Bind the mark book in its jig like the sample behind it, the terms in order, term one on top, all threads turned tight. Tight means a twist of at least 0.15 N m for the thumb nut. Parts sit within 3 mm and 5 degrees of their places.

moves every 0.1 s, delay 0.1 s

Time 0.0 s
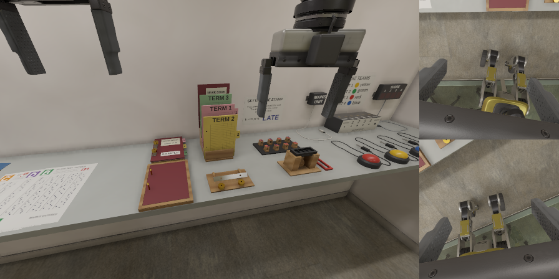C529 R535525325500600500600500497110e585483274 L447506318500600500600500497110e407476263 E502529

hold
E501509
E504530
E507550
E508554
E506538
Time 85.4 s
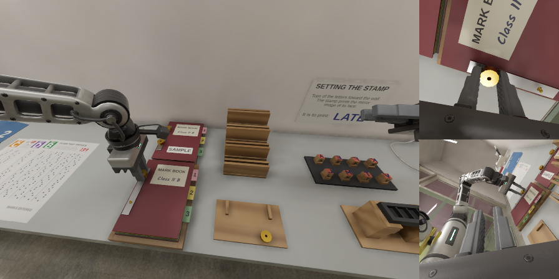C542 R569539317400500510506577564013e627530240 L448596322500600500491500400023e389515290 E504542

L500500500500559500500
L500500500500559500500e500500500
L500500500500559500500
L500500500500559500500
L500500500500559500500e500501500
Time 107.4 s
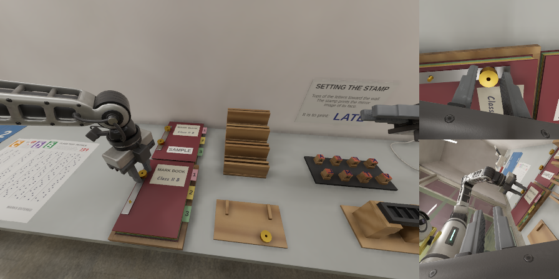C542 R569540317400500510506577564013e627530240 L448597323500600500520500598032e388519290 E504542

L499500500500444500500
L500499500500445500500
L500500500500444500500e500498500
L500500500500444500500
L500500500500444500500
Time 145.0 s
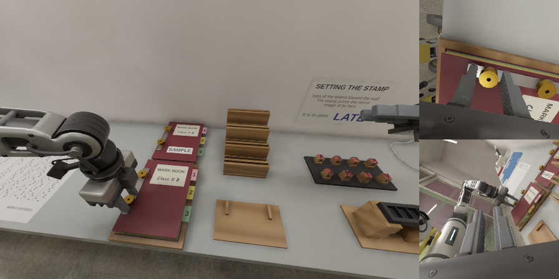C542 R569540317400500510506577564013e627530240 L446597303500600500499500600033e380522281 E504542

L500500500501445500500
L500500500500445500500e500500500
L500500500500445500500
L500500500500444500500
L500500500500444500500e501500501
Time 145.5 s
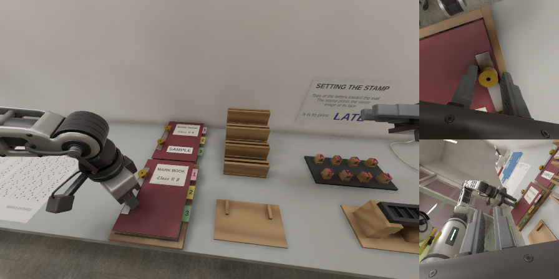C542 R569539317400500510506577564013e627530240 L446597303500600500413500550033e380522280 E504542

L500500500500445500500
L500500500500445500500
L500500500500445500500e500499500
L500500500500449500500
L500500500500468500500
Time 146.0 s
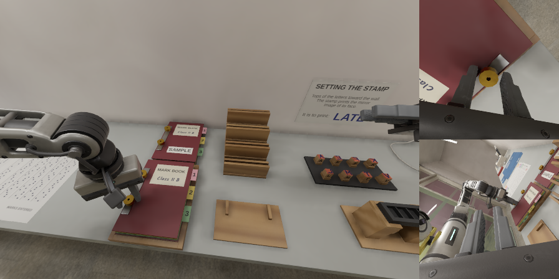C542 R569540317400500510506577564013e627530240 L446597303500600500419500442033e380522280 E504542

L500500500500488500500
hold
hold
L500500500500524500468
L500500500500547500500
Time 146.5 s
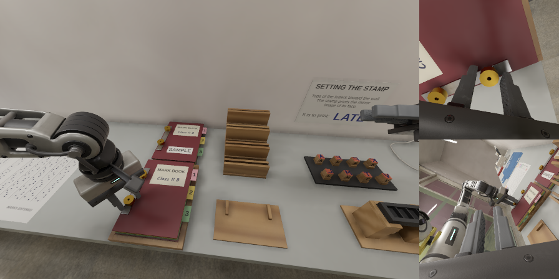C542 R569540317400500510506577564013e627530240 L446597303500600500432500427033e380523280 E504542

L500500500500555500500e502497501
L500500500500555500500
L500500500500555500500
L500500500500553500500
L500500500500541500500e500498500
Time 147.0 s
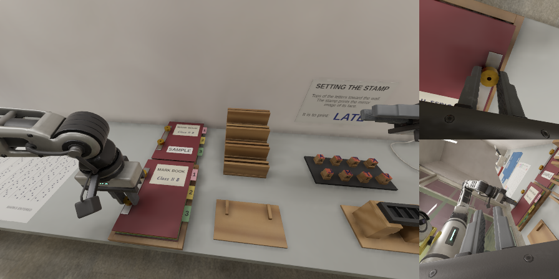C542 R569539317400500510506577564013e627530240 L446597303500600500401500515023e380522281 E504542

L500500500500526500500
L500500500500520500500
L500500500500519500500
L500500501500518500500
L500500501500518500500
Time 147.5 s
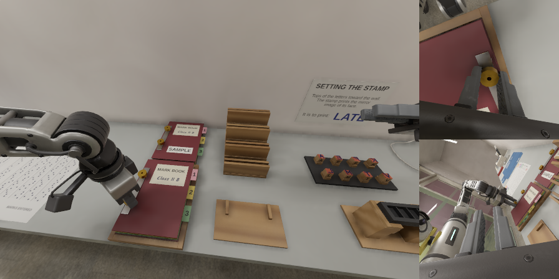C542 R569539317400500510506577564013e627530240 L446597303500600500424500565023e380522281 E504542

L500500501500518500500
L500500500500518500500e500497500
L500500500500518500500
L500500501500518500500
L500500501500518500500
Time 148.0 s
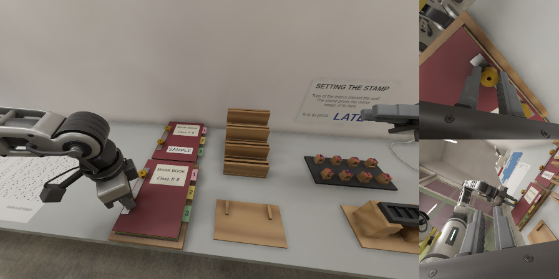C542 R569539317400500510506577564013e627530240 L446597303500600500450500587023e380521281 E504542

L500500501500521500500
L500500500500534500500
L500500500500545500500e500497500
L500500500500538500500
L500500501500526500500
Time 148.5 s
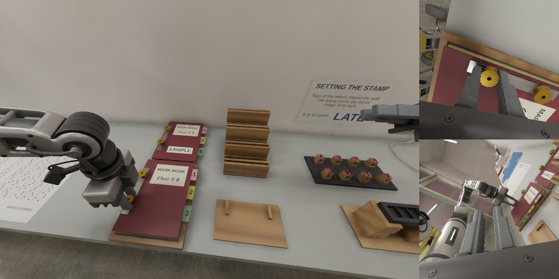C542 R569539317400500510506577564013e627530240 L446597303500600500504500600023e380521281 E504542

L500500501500520500500
L500500501500518500500
L500500501500518500500
L500500500500517500500
L500500501500510500500
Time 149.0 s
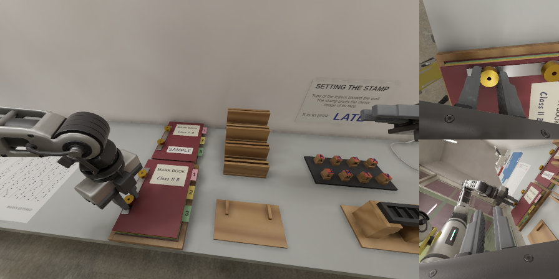C542 R569539317400500510506577564013e627530240 L446597303500600500544500590023e380522281 E504542

hold
hold
L500500501500521500500e500496500
L500500501500542500500
L500500501500549500500
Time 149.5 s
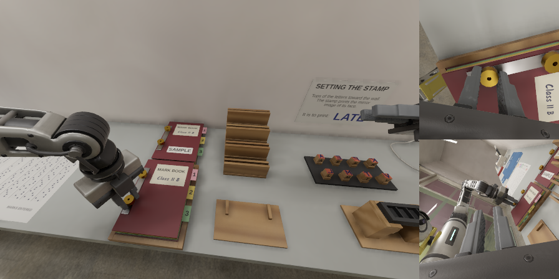C542 R569539317400500510506577564013e627530240 L446597303500600500563500578023e380521281 E504542

L500500501500547500500
L500500501500539500500e501497501
L500500501501530500500
L501500501501524500500
L501500501500521500500
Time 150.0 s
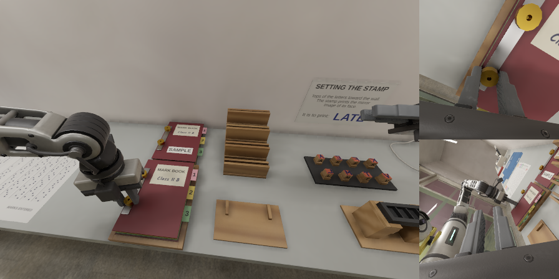C542 R569540317400500510506577564013e627530240 L446597303500600500599500513023e381521281 E504542

L501500501500515500500
L501500500500510500500
L501500500500508500500
L501500500500507500500
L501500500500507499500
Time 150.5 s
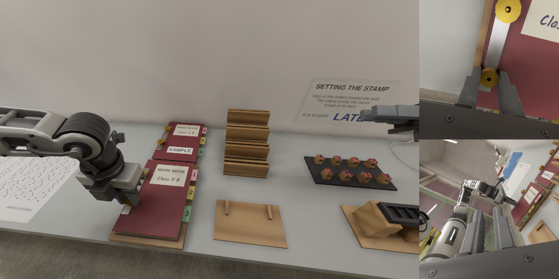C542 R569540317400500510506577564013e627530240 L446597303500600500599500489024e381521281 E504542

L501500500500507499500
hold
hold
L500500499500501500514
hold
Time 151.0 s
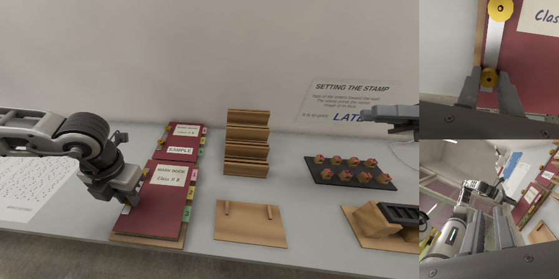C542 R569540317400500510506577564013e627530240 L446597303500600500598500481024e381521281 E504542

L500500500
hold
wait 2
L500494500500500500526
L500485500
L497473500
